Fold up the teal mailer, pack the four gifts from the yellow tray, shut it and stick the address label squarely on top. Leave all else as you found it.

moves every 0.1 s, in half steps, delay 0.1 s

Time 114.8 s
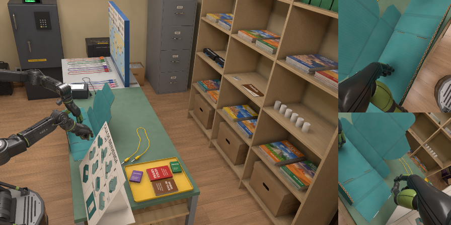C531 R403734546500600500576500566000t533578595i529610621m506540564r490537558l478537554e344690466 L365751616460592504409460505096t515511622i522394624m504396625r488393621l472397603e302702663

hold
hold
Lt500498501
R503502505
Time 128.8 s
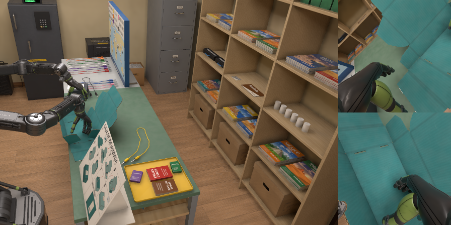C531 R384753594472588461551548571080t515500625i521594625m504596625r488595622l473595607e358695524 L364739667487599496403487479096t515512623i521395625m504393626r488393621l472397603e272697687

R484490486493514508500m499502501 L525534479499480512500
R477490480491520509500 L512528487501488506500
R468492476487526511500i500501500m500497500e501494493 L503520492501494502500
R463492471488532513500i499495501m501496499e503494487 L497518495
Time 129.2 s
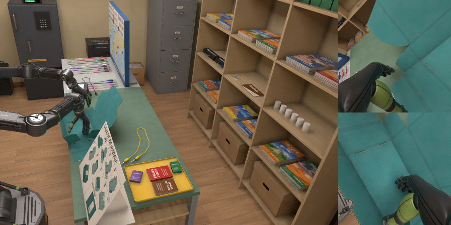C531 R380751591463584461556554563088t515500625i522607623m503599626r488595622l473595607e358694523 L369746664480598493408479467096t515512623i521395625m504393626r488393621l472397603e282700681

R464494469488532513500i499493502m501496500 L496518497
R467496470488530513500i499491502 L495520498
R463496471490526512500i500492502m500499500 L494522496
R462496474494520510500i500494501 L491524496
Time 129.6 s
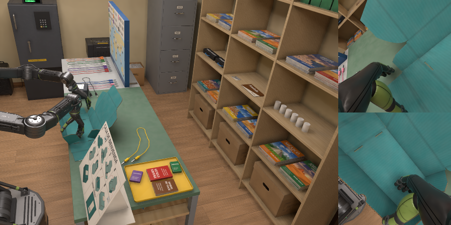C531 R372750585447577464563564544082t515500625i521599625m504595626r488595622l473595607e359694519 L369751663480598493408479466096t515512623i521395625m504393626r488393621l472397603e282702680

R465498479496512506500 L485520492
R470502486 L482514491
R475502490500502500500 L479508490500502500500
R477500494500504500500 L479506490499504503500
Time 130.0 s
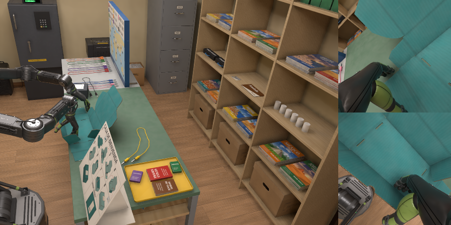C531 R365750581442574467564567537080t515500625i521594625m504595625r488595622l473595607e359696514 L366754662482598494408481466096t515512623i521395625m504390624r488393621l472397603e279704681

R473498496500506500500 L482506491499506503500m501505501
R469498495500506500500 L485506492499508503500m501506501
R469498495500506500500 L487504491497508504500
R479496497501506497500 L490498494497508504500m501507502
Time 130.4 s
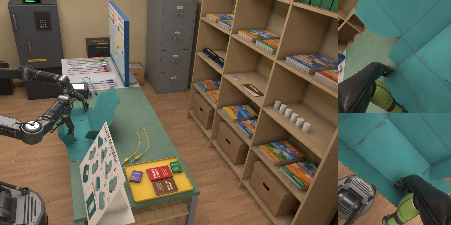C531 R360750581441575469566567535080t515500625i521595625m504595625r488595622l473595607e358697511 L364755661482598495406481470096t515512623i521395625m504390624r488393621l472397603e277705682

R510492506504502491500 L500478500499508503500
R537490515508496485500 L507458505500508500500
R546494520508486485500 L502448513500512496500m500499500
R541500520507476487500e503488519 L489448519501516493500m499497499
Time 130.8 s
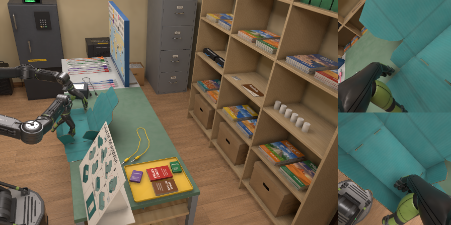C531 R363749583447580472571560537080t515500625i521594625m504595625r488595622l473595607e358696511 L364749662482598496405481477096t515512623i521395625m505397626r488393621l472397603e277703683

R535504521506470490500 L481448521501520488500
R533506521507466492500 L477448521500522487500
R532510520507464492500 L475450521500524487500m500499500
R529512519505466493500 L477452521501522488500
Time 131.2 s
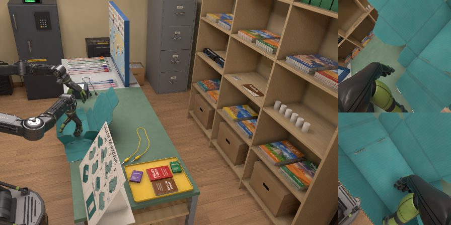C531 R372751588460585465563553556080t515499625i521594625m504595625r488595622l473595607e359695515 L360739667490599498401490491096t515512623i521395625m504394625r488393621l472397603e270699687

R519522511504478496500 L484468513501514493500
R509526504503490496500 L492482506500508496500
R503522496m500501500
Ri500508499m500504500 L501498497
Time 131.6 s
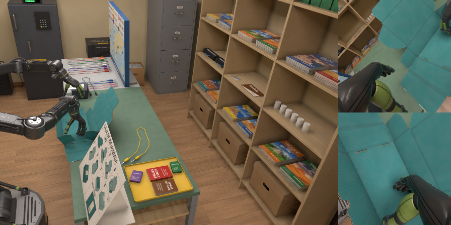C531 R376754591468587463557549566074t515499625i521587626m504590625r488595622l473595607e358696518 L358733670495600500400495501096t515512623i521395625m504394625r488393621l472397603e263696690

Ri500511499m500506501
Ri500513499
Ri501515499m500508501
Ri501516498m500509500
Ri501518497m499510500
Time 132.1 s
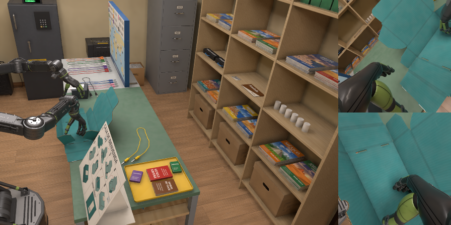C531 R376754591469588464557548567073t515500625i521586626m504590625r488595622l473595607e358696518 L358733670495600500400495501096t515512623i521395625m504394625r488393621l472397603e264696690

R496518493i500519497m499510500
Ri500520496m499511500
Ri500522496
Ri501523495m499512500
Ri501524495m499512500
Ri501525495m499512501
Ri501525494m499513500
Ri501526494
Ri501526493m499513500
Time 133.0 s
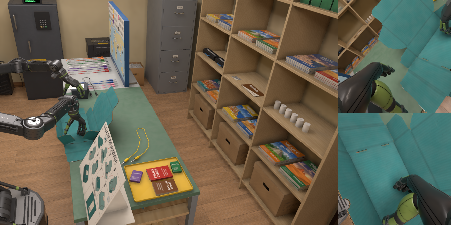C531 R376753591469588464557548567076t515500625i521589626m504592625r488595622l473595607e358696518 L358733669495600500400495501096t515512623i521395625m504394625r488393621l472397603e264696690

Ri501527493
Rm499513500
Ri501528492
Rm499513500
Ri501528491
Rm499513499
hold
Ri501527491
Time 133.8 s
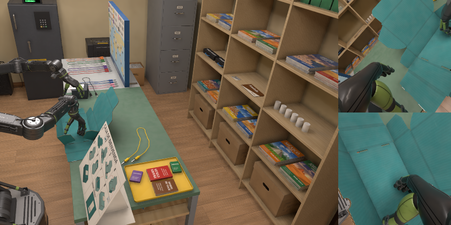C531 R376753591469588464557547567080t515500625i521595625m504595625r488595622l473595607e358696518 L357733669495600500400495501096t515512623i521395625m504394625r488393621l472397603e264696690

Ri501525492
hold
Ri501524492
Rm500510500
Ri501523493
Rm500509500
Ri501522493
hold
Rm500508500
Ri501522493m500508500
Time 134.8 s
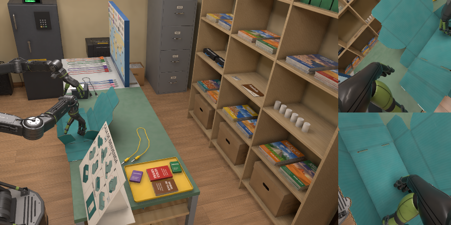C531 R376753591470588464557547567081t515500625i521595625m504596625r488595622l473595607e358696518 L357733669495600500400495501096t515512623i521395625m504394625r488393621l472397603e264696690

Rm500508500
Rm500508500
Rm500507500
Ri501521494
hold
Ri500521494
Rm499506500
hold
hold
Rm500505500
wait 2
Ri501521493
Rm500504499
hold
Rm500504500
Ri500521494
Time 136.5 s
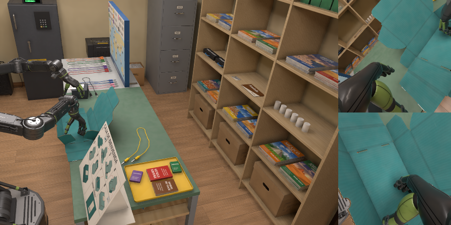C531 R376753591469588465557547567080t515500625i521594625m504595625r488595622l473595607e358696518 L358733669495600500400495501096t515512623i521395625m504394625r488393621l472397603e264696690

hold
Rm500503501
hold
hold
hold
Rm500503501
hold
Ri500521495m500502501
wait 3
Ri500521493
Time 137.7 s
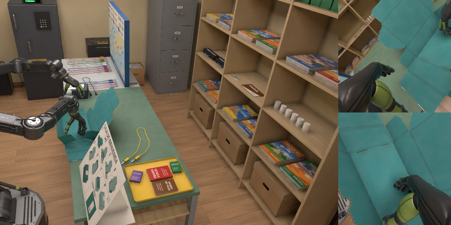C531 R376753591470588465557547568080t515500625i521594626m504595626r488595622l473595607e358696518 L358733669495600500400495501096t515512623i521395625m504394625r488393621l472397603e264696690

hold
Rm500501500
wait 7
Rm500501500
Ri500522494
hold
Ri500522493
R496522491
R492508488490508507500m500499500
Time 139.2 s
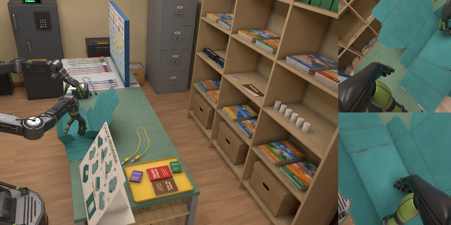C531 R376753591469588465557547568080t515500625i521594626m504595625r488595622l473595607e358696518 L358733669495600500400495501096t515512623i521395625m504394625r488393621l472397603e264696690

R485488483487516511500
R479484481487524513500
R474490479487530515500i500508498
R469494478487532515500i500498502
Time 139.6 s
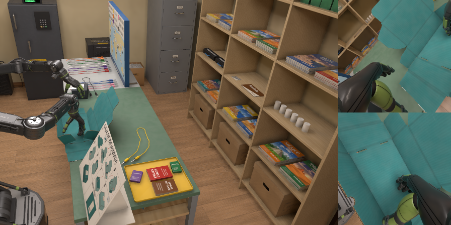C531 R374751589461585464561553559089t515500625i521614620m504594625r488595622l473595607e359695518 L358733670495600500400495501096t515512623i521395625m504394625r488393621l472397603e264696690

R467498474487532515500i500492504e501498493
R465500475489528514500i499485505 Le503494501
R465504475488526513500i499484505
R462506477491518509500i499485503
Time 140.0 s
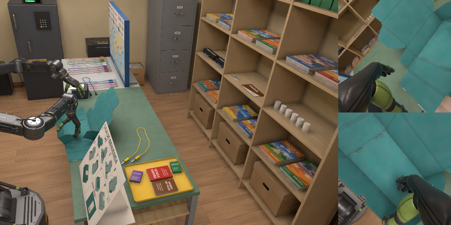C531 R367749585446578468566563541088t515500625i522610622m504594625r488595622l473595607e359695515 L358733670495600500400495501096t515512623i521395625m504394625r488393621l472397603e263696690

R460506482i500489502
R463504485499502503500i500492501
R470500488499504503500i500495501
R471498492i500499500
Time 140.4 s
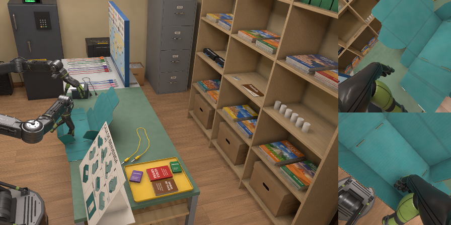C531 R359751582441575470567566533079t515500625i521593625m504594625r488595622l473595607e358697511 L358733670495600500400495501096t515512623i521395625m504394625r488393621l472397603e263695690

R474498493500502500500i500501500
R508492503504500491500
R546486515508496485500i500501500
R558488522510488484500
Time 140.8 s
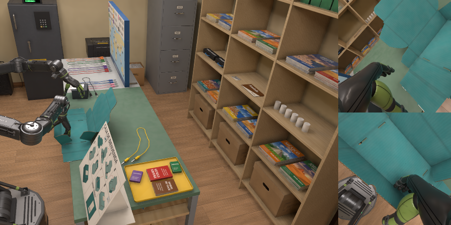C531 R356750581442576472569565533079t515500625i521593625m504594625r488595622l473595607e358697510 L358733670495600500400495501096t515512623i521395625m504394625r488393621l472397603e263695690

R548498521507478487500
R539502521506472490500
R534506519506468490500
R532506520506464490500
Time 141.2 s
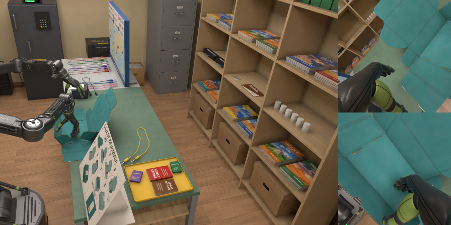C531 R368750586453583469568556546079t515500625i521594625m504594625r488595622l473595607e359695514 L358733670495600500400495501096t515512623i521395625m504394625r488393621l472397603e263695690

R531508518505464493500
R524518513504474496500
R512528505503486496500
R502524499
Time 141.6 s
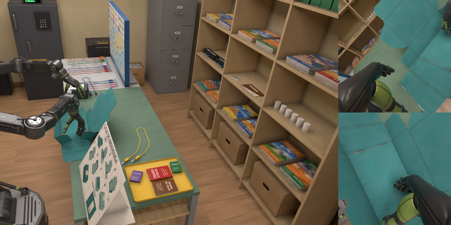C531 R375753591466586462558551564079t515500625i521593625m504594625r488595622l473595607e358696519 L358733670495600500400495501096t515512623i521395625m504394625r488393621l472397603e263695690

Ri500506500
Ri501509499m500505500
Ri501511499m500507500
Ri501513499
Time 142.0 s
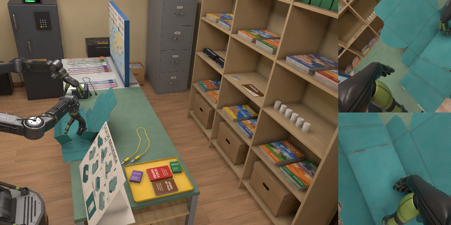C531 R376754591469588464557548566074t515500625i521587626m504590625r488595622l473595607e358696519 L358733670495600500400495501096t515512623i521395625m504394625r488393621l472397603e263695690

Ri501514498m500509500
Ri501516498m500509500
Ri501517498m500509501
Ri501518498m500510501
Ri501519497m500510500 L502500499
Ri501520496m500511500 L518526500493502499500
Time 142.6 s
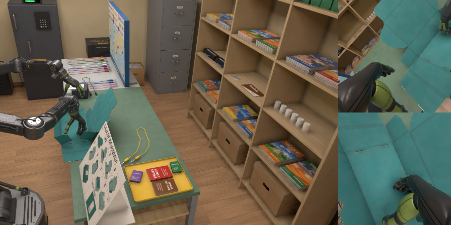C531 R376753591469588464557548566075t515500625i521588626m504591625r488595622l473595607e358696518 L358733669495600500400495501096t515512623i521395625m504394625r488393621l472397603e264695690

Ri501521496 L543564501483504497500
Ri501522495m500511500 L558586500478504496500
Ri501522495 L561588501477504494500
Ri501523494 L559574484482504496500
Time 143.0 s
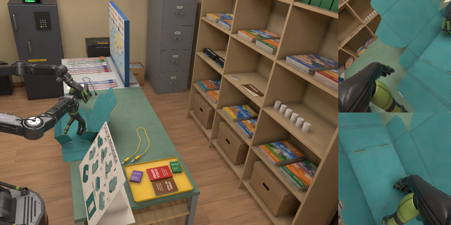C531 R376753591469588464557548566076t515500625i521589626m504593625r488595622l473595607e358696518 L365744669496599489400497504096t515512623i521395625m504394625r488393621l472397603e268701687

Ri501524494m500511500 L559556462489502496500
Ri501525494m500512500 L530520452
Ri501525494 L487484460504500498500
Ri501526493m499512500 L456458461510500497500
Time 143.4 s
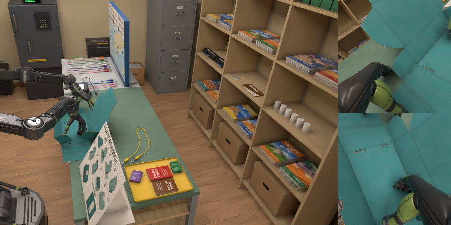C531 R376753591469588464557548566077t515500625i521590626m504593625r488595622l473595607e358696518 L376756664498598480400499507096t515512623i521395625m504394625r488393621l472397603e277708680

Ri501527493m499512500 L445452453511500499500e461476529
Ri501527492m499512500 L455460437511500499500
Ri501527492 L473470424509502500500
Ri501527491 L493488414505502502500i501498499
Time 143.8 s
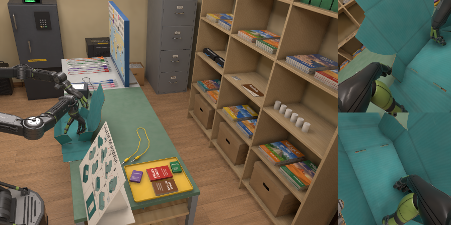C531 R376753591469588464557548566078t515500625i521591626m504594625r488595622l473595607e358696518 L366747653500599488400501506096t515512623i521395625m504394625r488393621l472397603e270704685

Ri501527492 L508504413503500501500
L523526421503500501500i501497499
Rm500512499 L537544435
Ri502526491 L525522474i502494498
